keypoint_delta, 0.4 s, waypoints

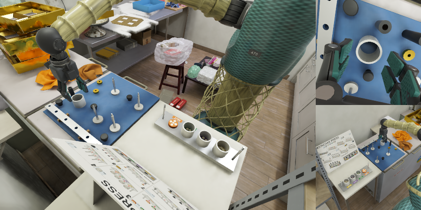R -344 476 518, 1 100 1, 57 -1 82, 66. Camera 567, 5 72 69, 100 -7 0

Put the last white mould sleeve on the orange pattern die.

R500544502498500499498500499
